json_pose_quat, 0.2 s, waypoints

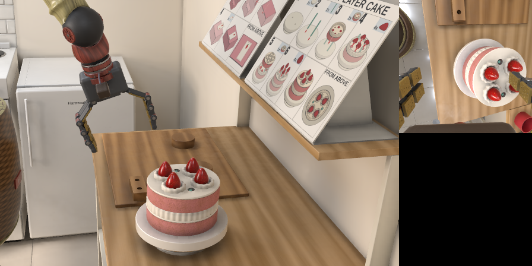R 477 -90 1132, 28 14 -95, 94 15 30, 132. Base. Camera 551 -1205 1611, 8 92 -38, 100 -7 4
{"arm": {"position": [0.477, -0.090, 1.132], "rotation": [0.063, 0.637, 0.755, 0.146], "gripper": 0.132}, "base": [0.000, 0.000, 0.000]}

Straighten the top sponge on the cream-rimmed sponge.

{"arm": {"position": [0.452, -0.084, 1.136], "rotation": [0.074, 0.633, 0.750, 0.175]}}
